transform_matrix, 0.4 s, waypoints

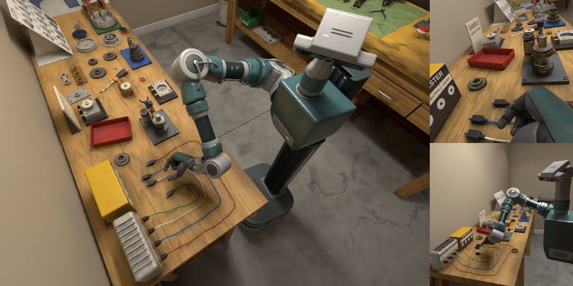R 551 -35 71, 73 4 -68, 5 -100 0, 15, tips 15 26 124, 15 67 125, 6 43 75, -10 40 66, -21 39 60. Base. Camera 551 349 849, -24 -48 -85, -91 40 3
matrix: 0.677 0.049 0.734 0.551 0.030 -0.999 0.039 -0.035 0.735 -0.004 -0.678 0.071; gripper: 0.015; thumb: 0.015 0.026 0.124; index: 0.015 0.067 0.125; middle: 0.006 0.043 0.075; ring: -0.010 0.040 0.066; little: -0.021 0.039 0.060
base: 0.000 0.000 0.000

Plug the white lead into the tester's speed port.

matrix: 0.713 -0.027 0.700 0.606 -0.021 -1.000 -0.017 -0.051 0.701 -0.002 -0.714 0.031; gripper: 0.014; thumb: 0.016 0.026 0.124; index: 0.015 0.068 0.125; middle: 0.006 0.044 0.075; little: -0.021 0.039 0.059
